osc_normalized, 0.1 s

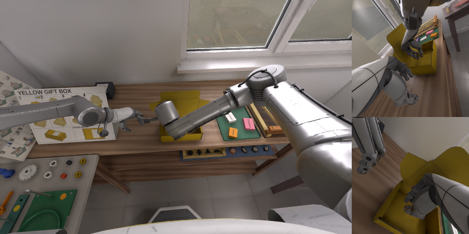R 577 1 102, -1 -8 -100, 100 -1 -1, 9, tips 16 34 134, 25 55 135, 6 64 136, -11 63 131. L 542 167 134, 8 -11 -99, -57 81 -14, 49, tips 13 -18 134, 25 -83 135, 7 -83 135, -11 -84 131. Base. Camera 132 -5 703, 62 -5 -78, -8 -100 0

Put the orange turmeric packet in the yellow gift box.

[0.000, 0.000, 0.000, 0.000, 0.000, 0.000, 0.94, 0.001, 0.009, 0.000, 0.000, 0.000, 0.000, 0.000, -0.010, 0.002, 0.000, -0.010, 0.000, 0.000, 0.000, 0.000, 0.000, 0.000, 0.000, 0.06, 0.000, 0.000, 0.000, 0.000, 0.000, 0.000, 0.000, 0.000, 0.000, 0.000, 0.000, 0.000, 0.000, 0.000, 0.000]
